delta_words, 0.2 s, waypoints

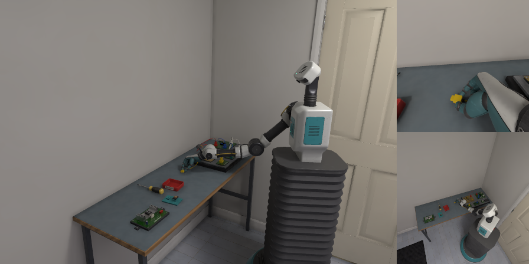R -89 866 1810, -49 75 -45, -68 -1 74, 5, tips 16 32 124, 16 60 126, 6 44 66, -10 40 58, -21 39 53. Base. Camera 888, 0 31 95, 100 -1 0

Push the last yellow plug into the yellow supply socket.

R right 5 up 33 away 8 tipaway 3 ccw 6 tipleft 2 close 5t502523492i504478491m500500498r500501498l500501499
